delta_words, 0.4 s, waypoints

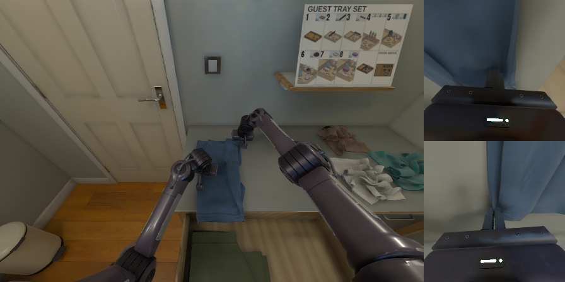R 164 591 612, -1 94 35, -100 -1 0, 4. L -26 594 398, 7 94 34, -98 0 21, 0. Base. Head 0 43. Camera 1413, 0 68 73, 100 0 0

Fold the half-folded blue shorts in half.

R right 12 up 5 away 2 tipaway 2 tipright 1 close 4 L right 1 down 3 tipaway 0 open 1 B500500500
